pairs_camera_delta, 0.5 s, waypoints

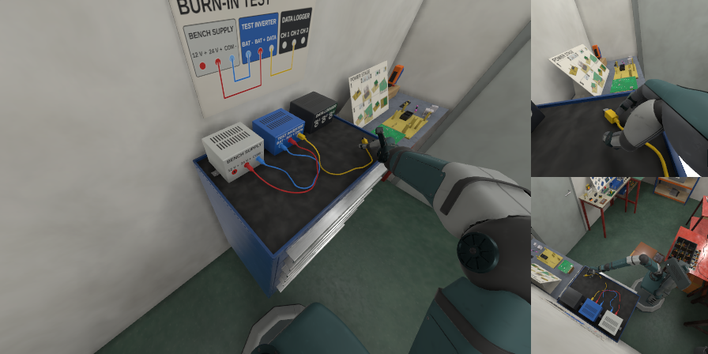R 403 -131 707, -33 -17 93, 91 -30 27, 22, tips 16 21 124, 16 73 125, 6 43 74. Base. Head 55 50. Camera 1441, 0 -64 -77

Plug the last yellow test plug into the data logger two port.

position x=+3 y=+5 z=+1 rotation rx=+2.6 ry=+0.3 rz=+1.0 grip=-1 thumb thumb_x=+0 thumb_y=+1 thumb_z=+0 index index_x=-1 index_y=-3 index_z=+0 middle middle_x=+0 middle_y=-1 middle_z=-1 | head pan=-0.1 tilt=+0.0
